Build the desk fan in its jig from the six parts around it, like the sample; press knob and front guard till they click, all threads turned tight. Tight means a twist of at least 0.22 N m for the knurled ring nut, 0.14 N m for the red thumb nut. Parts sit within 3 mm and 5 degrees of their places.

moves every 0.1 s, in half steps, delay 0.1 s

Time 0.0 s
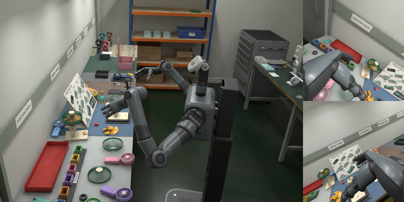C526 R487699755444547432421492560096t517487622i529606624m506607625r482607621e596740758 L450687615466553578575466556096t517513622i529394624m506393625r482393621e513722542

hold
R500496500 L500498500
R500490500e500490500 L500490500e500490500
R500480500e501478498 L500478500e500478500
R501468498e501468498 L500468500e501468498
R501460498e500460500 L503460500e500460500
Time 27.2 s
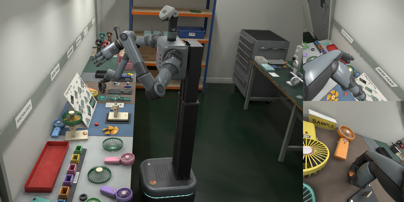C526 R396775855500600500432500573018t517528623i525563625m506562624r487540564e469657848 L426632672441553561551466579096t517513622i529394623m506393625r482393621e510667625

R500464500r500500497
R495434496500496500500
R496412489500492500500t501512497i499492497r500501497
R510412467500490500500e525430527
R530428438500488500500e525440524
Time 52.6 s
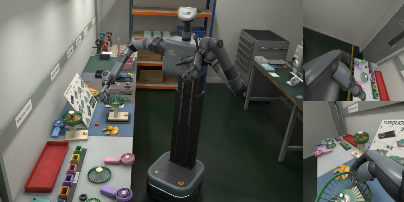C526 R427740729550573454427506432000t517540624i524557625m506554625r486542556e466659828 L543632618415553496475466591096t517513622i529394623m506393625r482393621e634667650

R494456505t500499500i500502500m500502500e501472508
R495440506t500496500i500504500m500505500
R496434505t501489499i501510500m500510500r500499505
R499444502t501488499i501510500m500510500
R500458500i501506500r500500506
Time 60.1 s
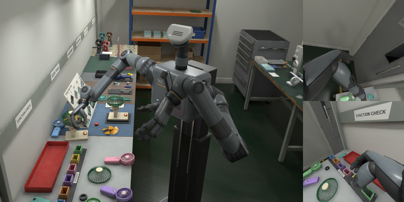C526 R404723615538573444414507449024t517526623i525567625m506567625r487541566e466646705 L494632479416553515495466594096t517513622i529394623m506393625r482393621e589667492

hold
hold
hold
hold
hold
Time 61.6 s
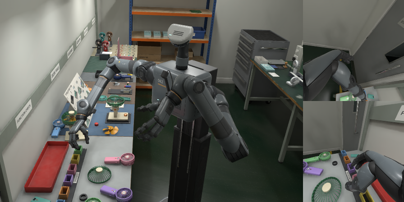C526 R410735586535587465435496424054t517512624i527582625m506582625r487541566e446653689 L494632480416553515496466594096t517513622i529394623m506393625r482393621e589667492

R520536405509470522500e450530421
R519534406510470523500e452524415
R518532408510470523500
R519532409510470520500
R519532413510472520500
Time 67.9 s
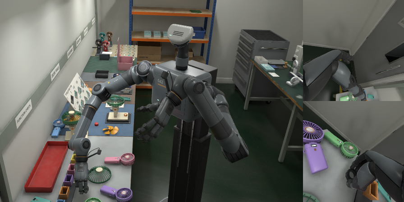C526 R423767535500600500507500400033t516519623i525568624m506569624r487541559e432675636 L494632480416553515496466594096t517513622i529394623m506393625r482393621e589667492

R478444584500464497500
R468446581501464498500
R459446577501464498500
R451448573501464498500
R447448573500466500500
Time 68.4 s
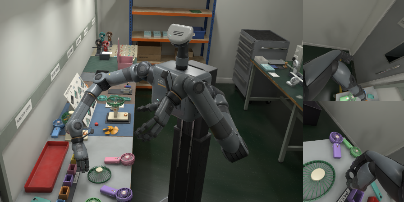C526 R419752557500600500538500407033t516519623i525568624m506569624r486542556e431667655 L494632480416553516496466594096t517513622i529394623m506393625r482393621e589667492

R442448572500468500500
R442448569501468498500
R440446568501466498500
R440446568500466500500
R443446567500468500500
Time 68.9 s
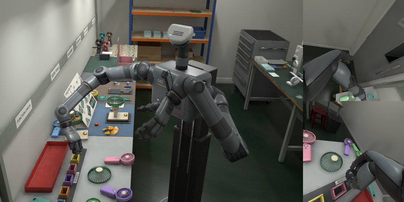C526 R403736578500600500567500426033t516519623i525568624m506569624r486542556e430660660 L494632480416553515496466594096t517513622i529394623m506393625r482393621e589667492

R446446570500468500500
R448444571500468500500
R450442572502468501500
R454444570503466500500
R461448564503468500500
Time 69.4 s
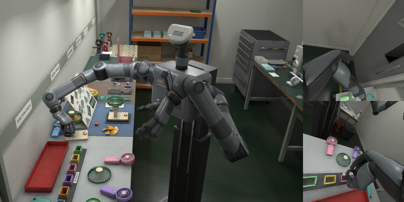C526 R389721597500600499586500449033t516519623i525568624m506569624r486542556e429653660 L494632480416553515496466594096t517513622i529394623m506393625r482393621e589667492

R469456557500474500500
R477466546500480500500
R486476532503486500500
R492488517503492500500
hold
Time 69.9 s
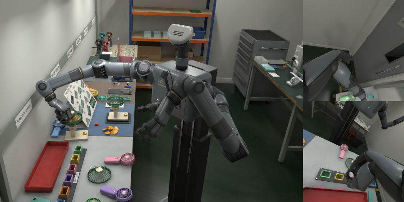C526 R381711611500600500595500469033t516519623i525568624m506569624r486542556e427649658 L494632480416553515496466594096t517513622i529394623m506393625r482393621e589667492

R501500498
hold
hold
B500500494
B500500484
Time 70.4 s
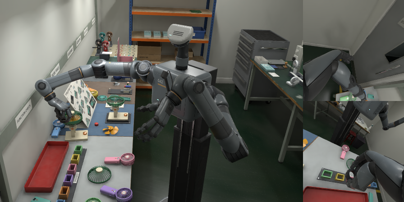C526 R381710611500600500595500470033t516519623i525568624m506569624r486542556e427648658 L494632480416553515496466594096t517513622i529394623m506393625r482393621e589667492

B500500471
R499502504 L498500503 B500500460
R498502506 B500500450
R498500506 L496498505 B500500442
L498498503 B500500435
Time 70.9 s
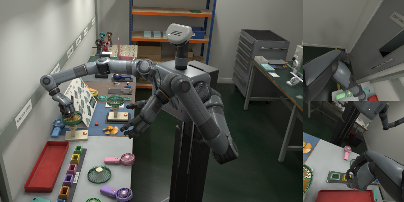C526 R382710627500600501592500462033t516519623i525568624m506569624r486542556e433648672 L482632485418553523504466594096t517513622i529394623m506393625r482393621e576667488

B500500429
R502500501 B500500425
B499500421
B499500420
B500500419
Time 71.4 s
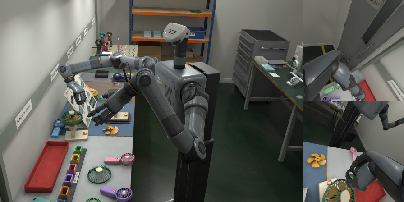C526 R392710674500600500578500437033t516519623i525568624m506569624r486542556e453648700 L448632510428553545531466589096t517513622i529394623m506393625r482393621e542667486

B500500421
L500500500 B499500425
Rt503514498m500493498 B499500431
B500500438
B500500445
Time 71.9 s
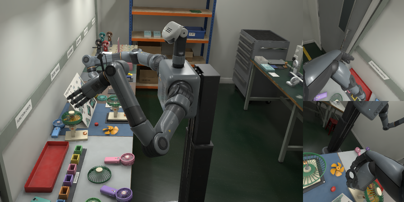C526 R414710713500600500559500419033t516519623i525568624m506569624r486542556e482648724 L425632540442553562552466578096t517513622i529394623m506393625r482393621e506667493

L500500497 B500500455
R498498496 B499500465
Rt500515497 L501500496 B499500477
B500500488
R498498496 L502500494
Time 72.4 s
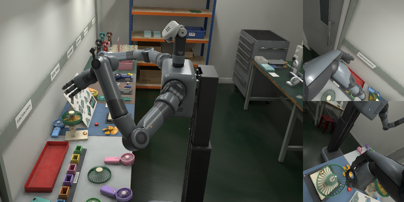C526 R434710736500600500543500410033t518519624i525568624m506568624r486542556e501648734 L415632564454553572566466567096t517513622i529394623m506393625r482393621e488667502

hold
hold
R502500501
hold
hold
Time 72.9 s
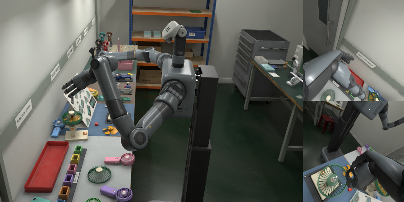C526 R434710736500600500543500410033t517519624i525568624m506568624r486542556e501648734 L414632564455553572566466567096t517513622i529394623m506393625r482393621e488667502

hold
hold
R502518501 L507518488497500500500
R505538504 L515538477494502501500
R506554505500502500500 L524560465492502501500
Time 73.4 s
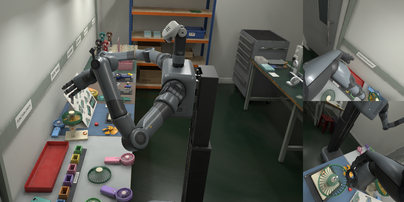C526 R435712737500600500543500410033t517519624i525568624m506568624r486542556e501649734 L415633563455553572566466567096t517513622i529394623m506393625r482393621e489668501

R506556505 L530574458489502501500e578554487
R505548504 L533580454489502501500e588560494
R505534504502502501500 L531582453489504501500e597558499
R503518502 L531584453489504501500e600552504
L534584453489502501500e604546512
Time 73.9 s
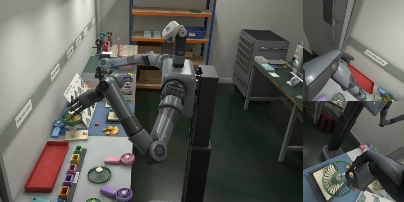C526 R436724738501600500542500409033t517519624i525568624m506568624r486542556e500654732 L422651554455558568568473568096t517513622i529394623m506393625r482393621e511682498

L534584453489502501500e607540519
R500498500 L532582452487502500500e603532524
L531584453487502500500e602526528
L531584453489502501500e600518534
L533584454489502501500e596512536
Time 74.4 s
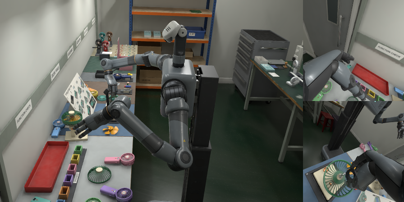C526 R436725738500600500541500409033t517519624i525568624m506568624r486542556e500655732 L431676539456566561570483569096t517513622i529394623m506393625r482393621e539692504

L533584454488504503500e589504538
L533584454488504503500e582498538
L531584453489502501500e572494538
L531584453487502500500e562492535
L531582453487502500500e554490531
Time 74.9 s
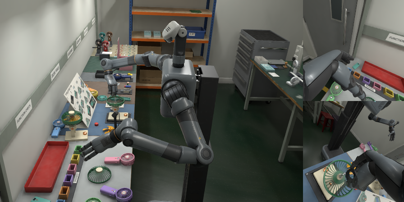C526 R436725738500600500541500409033t517519624i525568624m506568624r486542556e500655733 L440699526456572554572492569096t517513622i529394623m506393625r482393621e563693514

L529574459489502501500
L524564465492502501500
L518550473494500501500
L512534481496500502500
L507518490497500500500
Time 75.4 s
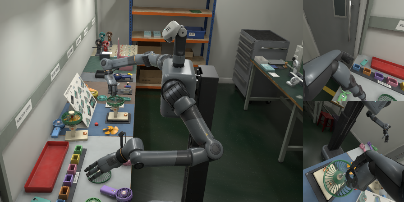C526 R436725738500600500541500409033t517519624i525568624m506568624r486542556e500655732 L446717516456576548574499568096t517513622i529394623m506393625r482393621e573690520

L502506497
hold
hold
R511512499
R521528499
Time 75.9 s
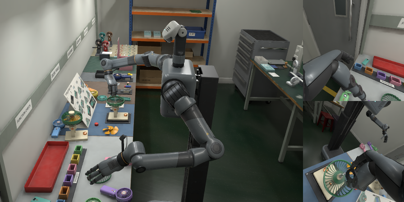C526 R436725738500600500541500409033t517519624i525568624m506568624r486542556e500655732 L447720514456577547574500568096t517513622i529394623m506393625r482393621e574690520

R522542501
R514548501
R506546499
R501538498
R500528500
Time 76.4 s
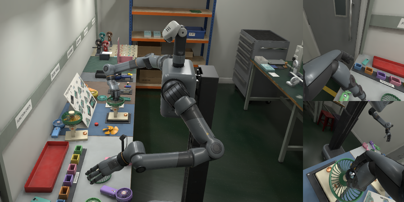C526 R441736738500600500541500409033t517519624i525568624m506568624r486542556e502658733 L447720514456577547574500568096t517513622i529394623m506393625r482393621e574690520

R500520500
R500510500
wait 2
R500500500
hold
R500504500
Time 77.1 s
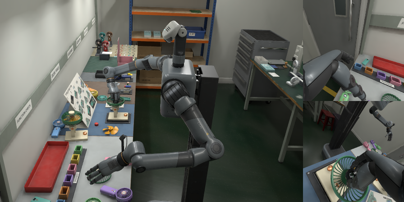C526 R440740738500600500541500409033t517519624i525568624m506568624r486542556e501661731 L447720514456577547574500568096t517513622i529394623m506393625r482393621e574690520

R500508500
R500508500
R500508500
R500510500
R501510498
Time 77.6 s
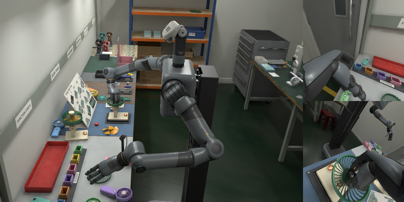C526 R440742738500600500541500409033t517519624i525568624m506568624r486542556e500662731 L447720514456577547574500568096t517513622i529394623m506393625r482393621e574690520

R500508500
R500508500
R500500500
hold
hold
